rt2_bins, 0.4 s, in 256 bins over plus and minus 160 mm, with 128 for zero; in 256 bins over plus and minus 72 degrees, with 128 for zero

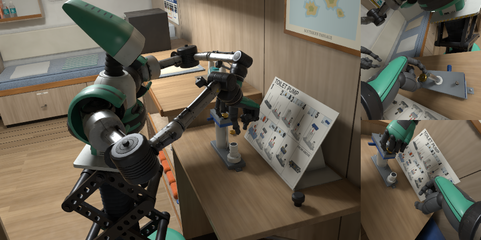R 490 -142 1043, 0 -1 -100, 65 76 -1, 10, tips 15 29 124, 15 65 125, 7 43 74, -10 40 66, -22 39 59. L 443 93 988, -2 0 -100, 58 82 -1, 6, tips 0 -33 124, 31 -62 125, 7 -45 70, -10 -42 62, -21 -41 56. Base. Camera 434 -1132 1550, -13 90 -42, 99 9 -10

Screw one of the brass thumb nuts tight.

0 128 128 128 128 128 128 229 128 128 128 128 128 128 128 128 128 128 128 128 128 128 128 128 128 128 128 128 128 219 140 129 128 117 128 127 128 128 128 128 128 128 128 128 128 128 128 128
